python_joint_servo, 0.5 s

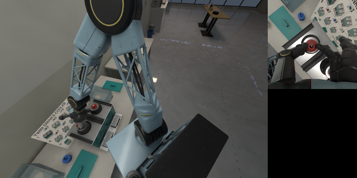R joints 9 21 47 139 10 8 30, 430 336 310, 9 40 -91, 99 -12 5, 24, tips 0 -25 175, 30 95 176, 0 22 178, -30 95 176. Torso joints 587. Base. Camera 0 156 993, 49 -39 -78, -62 -79 0
arm.servo_j([0.155, 0.366, 0.817, 2.427, 0.171, 0.143, 0.524])
arm.gripper.move(0.024)
arm.move_thumb(0.000, -0.025, 0.175)
arm.move_index(0.030, 0.095, 0.176)
arm.move_middle(0.000, 0.022, 0.178)
arm.move_ring(-0.030, 0.095, 0.176)
torso.move(0.587)
base.move(0.000, 0.000, 0.000)

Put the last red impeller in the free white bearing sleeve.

arm.servo_j([0.106, 0.387, 0.767, 2.434, 0.157, 0.106, 0.530])
arm.gripper.move(0.006)
arm.move_thumb(0.000, -0.018, 0.173)
arm.move_middle(0.000, 0.008, 0.172)
